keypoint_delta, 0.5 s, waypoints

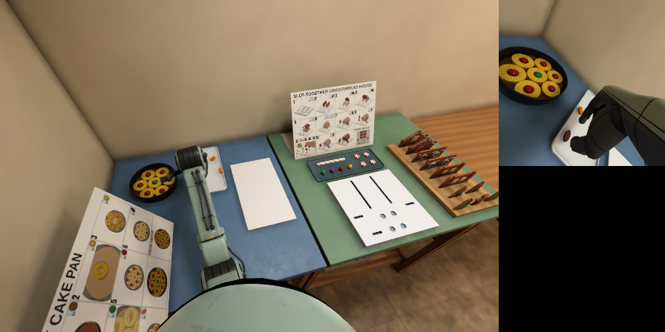R -212 699 566, 9 99 4, -36 -1 93, 17, tips 20 31 149, 20 81 150, 7 52 90, -13 48 80. Base. Camera 766, 0 74 67, 100 0 0

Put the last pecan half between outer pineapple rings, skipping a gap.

R506507500506499495502500503t500500500i500500500m500500500r500500500 B500500500
